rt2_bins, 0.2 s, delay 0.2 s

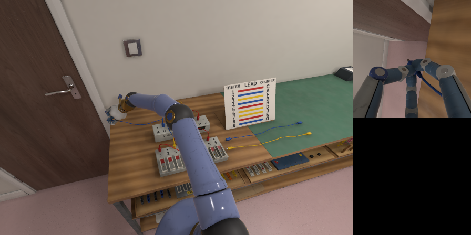R 746 328 872, 36 62 -70, -34 -61 -72, 1, tips 0 -3 141, 11 1 145, -11 5 145. Base. Head -15 44. Camera 20 130 1509, 70 -19 -69, -26 -97 0

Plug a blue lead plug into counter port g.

0 126 120 134 127 129 129 228 128 127 129 127 129 128 127 128 128 128 128 128 128 128
